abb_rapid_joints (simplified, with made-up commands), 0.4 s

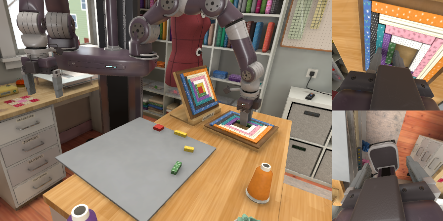R joints -18 2 45 107 0 27 18, 332 -104 861, 0 0 -100, 0 -100 0, 94. L joints 74 49 29 72 -30 29 8, 124 644 743, -21 14 -97, 80 -54 -25, 31. Torso joints 639. Base. Camera 967 407 1130, -90 -11 -41, -15 99 5
T_ROB_R: MoveAbsJ [-17.8,2.5,44.6,106.6,0.0,26.9,17.7], v10, fine, tool0;
T_ROB_R: g_MoveTo 94.0;
T_ROB_L: MoveAbsJ [74.4,49.1,28.6,72.5,-30.1,29.2,7.9], v10, fine, tool0;
T_ROB_L: g_MoveTo 31.0;
Set_torso [638.9];
Set_base [0.0,0.0,0.0];

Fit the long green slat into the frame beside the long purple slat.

T_ROB_L: MoveAbsJ [73.7,48.2,28.9,73.1,-30.2,29.3,8.7], v10, fine, tool0;
T_ROB_L: g_MoveTo 30.9;
Set_base [0.1,0.0,0.0];
